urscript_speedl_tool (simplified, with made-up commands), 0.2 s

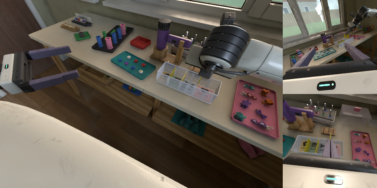R 245 304 360, 37 71 60, 85 1 -53, 2. L -237 246 336, 88 7 48, 47 6 -88, 128. Base. Head 25 52. Camera 425, 0 78 62, 100 0 0

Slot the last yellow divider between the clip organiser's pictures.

right: speedl(in_tool([-0.009, 0.001, 0.009, 0.00, 0.00, 0.00]), a=5)
right: rq_move(255)
left: speedl(in_tool([0.000, 0.000, 0.000, 0.00, 0.00, 0.00]), a=5)
left: rq_move(0)
set_base([0.000, 0.000, 0.00])
set_head([0.00, 0.00])
